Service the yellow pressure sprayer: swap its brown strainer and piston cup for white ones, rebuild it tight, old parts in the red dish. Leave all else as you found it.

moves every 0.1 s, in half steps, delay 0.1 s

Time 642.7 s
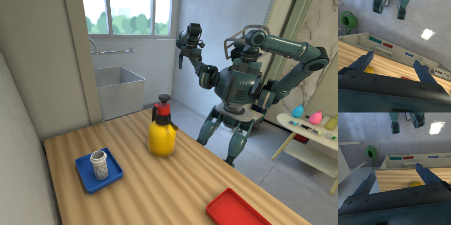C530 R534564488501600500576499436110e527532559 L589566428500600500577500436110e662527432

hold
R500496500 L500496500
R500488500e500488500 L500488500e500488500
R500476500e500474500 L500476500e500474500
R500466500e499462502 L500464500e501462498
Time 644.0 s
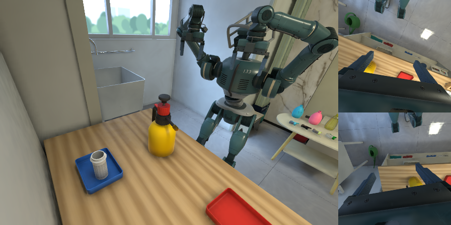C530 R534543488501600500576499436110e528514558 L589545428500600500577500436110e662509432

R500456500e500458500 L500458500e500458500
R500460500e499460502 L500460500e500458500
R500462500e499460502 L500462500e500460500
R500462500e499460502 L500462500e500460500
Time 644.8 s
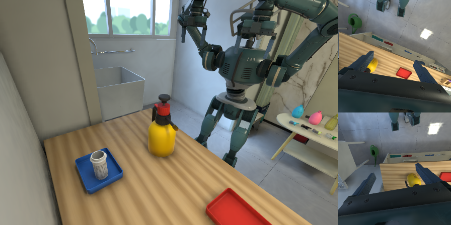C530 R534526488501600500576499436110e528496558 L589528428500600500577500436110e662491432

R500464500e499460502 L500466500e501460498
R500474500e496462503 L500474500e504462497
R500486500e496476503 L500484500e502476496
Le501492498
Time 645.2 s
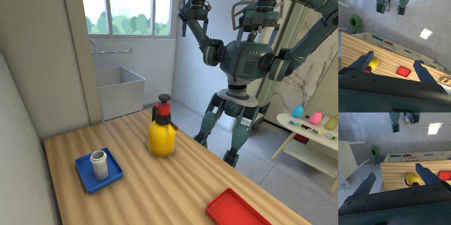C530 R534519488501600500577500436110e527488558 L589521428500600500577500436110e662482432

hold
hold
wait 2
R500498500 L497502501
L490510502501498503500
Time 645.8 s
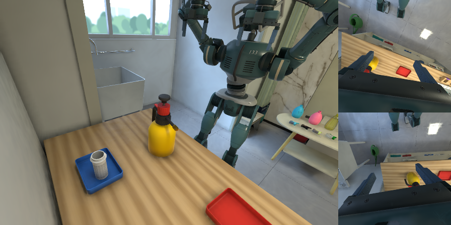C530 R534519488501600500576499436110e527487559 L589521428500600500577500436110e662481432

L479522505503496506500
L467532507505494507500
L456544511508492511500
L446554517509490514500
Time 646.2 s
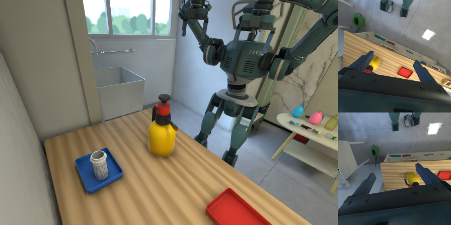C530 R534519488501600500576499436110e527487559 L585525429497600502579504438110e661483431

L439562525512486515500
L435568533517484518500
L430576542521482520500
L427578552525480522500
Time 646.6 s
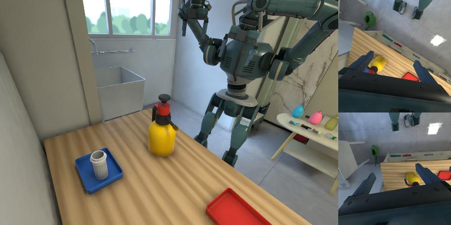C530 R534519488501600500576499436110e527487559 L572538434485598510583518447110e655487426

L429578562531478523500
L432576573536476521500e469548465
L437572580541474522500e469554465
L442564587546472520500e469554470
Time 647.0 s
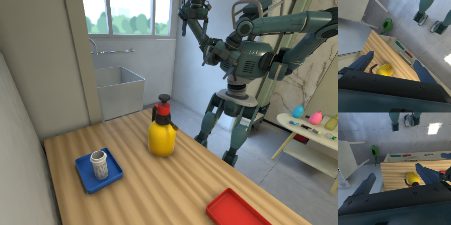C530 R534519488501600500576499436110e527487559 L557555447467591527586540468110e648495420

L450554594551470518500e469556472
L458542596555470516500e471558473
L468530594559470513500e472562476
L477518590561472509500e475562478
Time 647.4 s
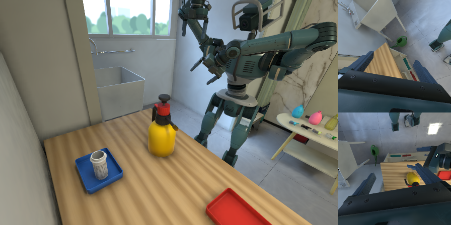C530 R534519488501600500576499436110e527487559 L546567467449572547582557504110e641507414

L485508583562472506500e478564482
L490498574563474504500
L495490565562476503500
L500484555560476502500
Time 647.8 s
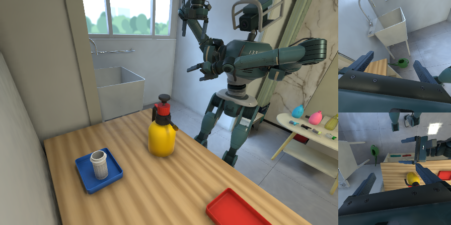C530 R534519488501600500576499436110e527487558 L542569485434543561574549545110e636520411

L504480543556478500500e485550494
L505478532551482498500e489544494
L507480524546486499500e490544497
L509482518541488499500e496540495
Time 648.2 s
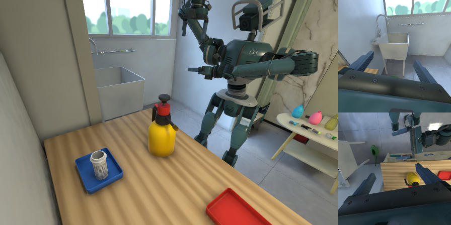C530 R534518488501600500577499436110e527487559 L543565494424517562565524572110e633530409

L508484511534490500500
L505486507526492498500
L504492505517494498500
L503496504509496500500e498504499
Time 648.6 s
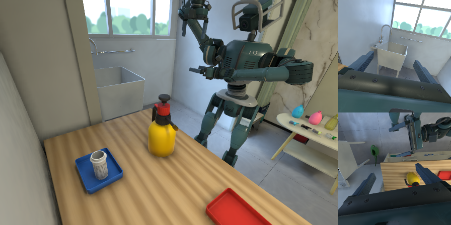C530 R534519488501600500576499436110e527487558 L544562497419502559559503581110e632538408

hold
L500500500500500500500
L500500500
hold
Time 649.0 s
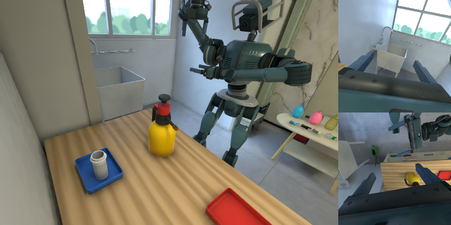C530 R534519488501600500576499436110e527487558 L545561498418500557557500582110e632539409

B501500501
B506502504
B515504509
B526507516
B537510522
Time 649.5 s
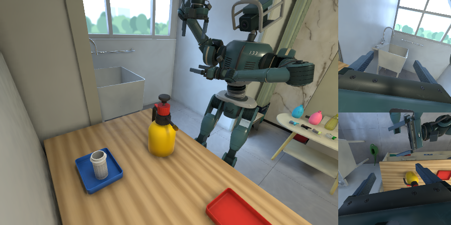C530 R533518483501600500578499437110e526487555 L544561493417500556556500583110e632538406

B546513528
B552516532
B558517536
B562518538
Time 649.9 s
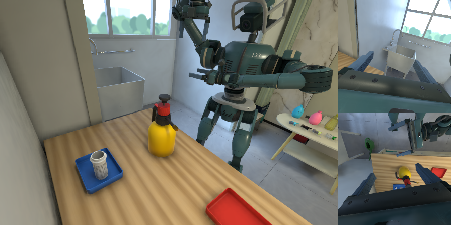C530 R528519455501600500583499444110e516487528 L538561465412500548548500588110e634538389

B565519540
B565520540
B564520540
B561519538
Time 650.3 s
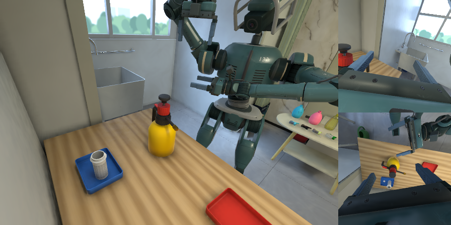C530 R526519416501600500589499454110e506487488 L535561428407500538538500593110e639538364

B556517535
B550515531
B543512527
B534509521
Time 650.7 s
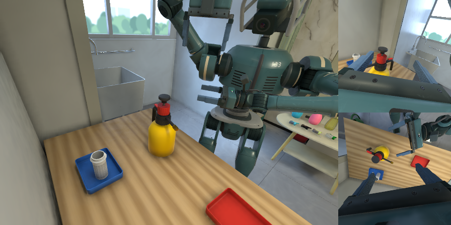C530 R529519383501600500593499463110e501487451 L536561395404500528528500596110e647539342

B524507515
B514504509
hold
hold
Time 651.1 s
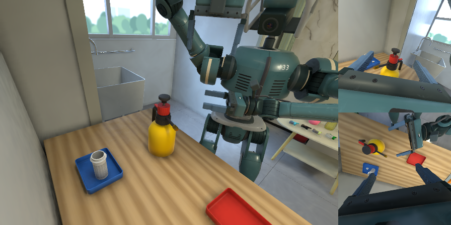C530 R531519370501600501594500467110e500487434 L537561383403500524524500597110e651539332

hold
hold
hold
hold
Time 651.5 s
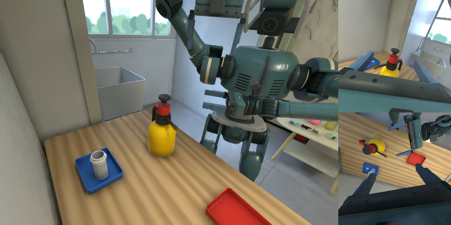C530 R531519371501600500594499467110e499487434 L537561384403500524524500597110e651539332

hold
E499501
E486512
E461535
E437557
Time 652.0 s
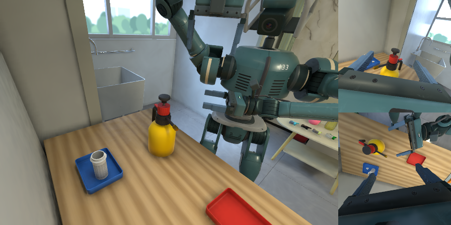C530 R531519371501600500594499467110e499487434 L537561384403500524524500597110e651539332

E427565
E441552
hold
hold
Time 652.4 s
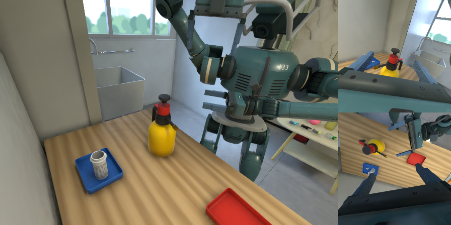C530 R531519371501600500594499467110e499487434 L537561384403500524524500597110e651539332

hold
hold
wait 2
R496504502500502500485 L495502501500500500480
R479528516500516500500 L464518514
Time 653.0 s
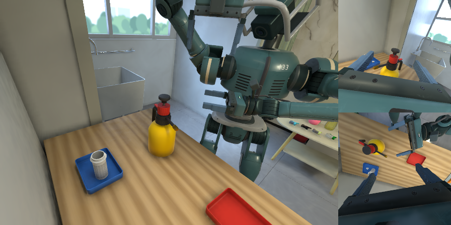C530 R531519371501600500594499467110e499487434 L537561384403500524524500597110e651539332

R461552531500530500474e454540531 L434534527500500500460
R449566540500536500500e444554537 L416540535
R449568540500538500476e442564536 L420538530
R455566539500538500500e449566537 L452524519
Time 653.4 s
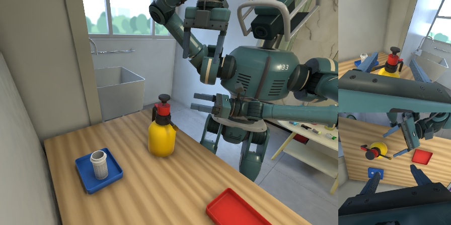C530 R524528376501600500587500451080e491494440 L525567388403500524524500597083e637543334

R455564539500536500500e451572537
R453564538500536500500
R450566538500538500500
R452566539500538500500e472578541 L500500500
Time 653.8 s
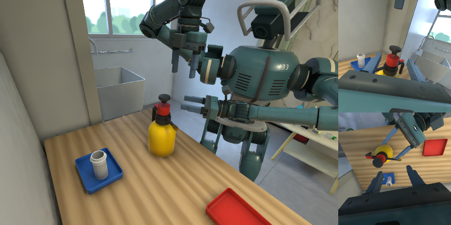C530 R514542384501600500570499429064e481509448 L519570391403500524524500597070e631546336

R452564539502536501500e474582541
R452564539502536501500e482578543
R457562535500534500500e488576544
R473540523500522500500
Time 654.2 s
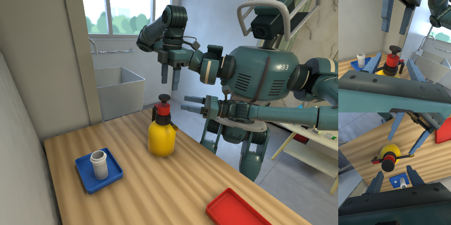C530 R503557393501600500548500412064e476526458 L519570391403500524524500597070e631546336

hold
hold
hold
hold
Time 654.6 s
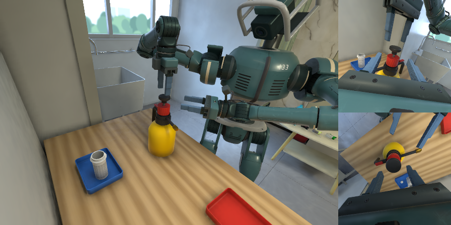C530 R500562396501600500539500408064e475533461 L519570391403500524524500597070e631546336

hold
hold
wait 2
R504524505 L483500506500500500460
R509548508 L470498513500500500460
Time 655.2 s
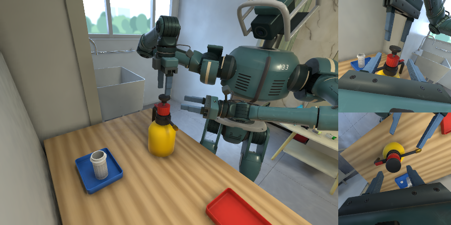C530 R500562396501600500539500408064e475533461 L519570391403500524524500597070e631546336

R507546508 L475498511500500500461
R502530504
L501500498
R500504500
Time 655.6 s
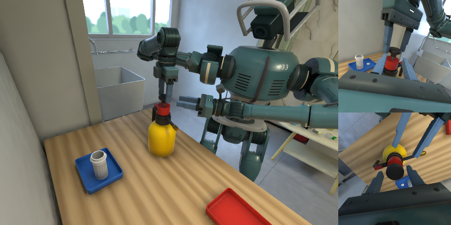C530 R501570397501600500539500408064e475537463 L515570392403500524524500597038e626546338

hold
R500500500500500500460
R500500500500500500460
R500500500500500500460
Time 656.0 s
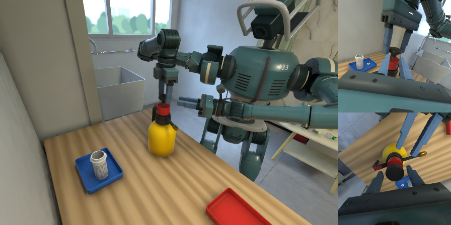C530 R501571397500600500539500408059e475537463 L515570392403500524524500597026e626546338

R500500500500500500460
R500500500500500500490
R500500500500500500490
R500500500500500500490
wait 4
R500472500 L486500504
